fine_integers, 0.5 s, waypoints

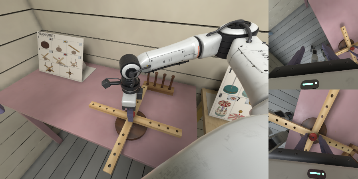R 406 -176 923, 0 0 -100, 83 -56 0, 50. L 450 220 1140, 0 0 -100, 29 -96 0, 80. Base. Head -30 45. Camera 141 -40 1380, 61 -35 -71, -50 -87 0
40597,-17556,92311,-27761,-14706,-42,5007,44993,21960,113987,-31053,-4673,68,7961,0,0,0,-5193,7857

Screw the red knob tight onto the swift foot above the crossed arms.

40541,-17619,92322,-27648,-14913,-44,1374,44989,21941,113994,-31053,-4673,67,7961,1,-5,-5,-5169,7855
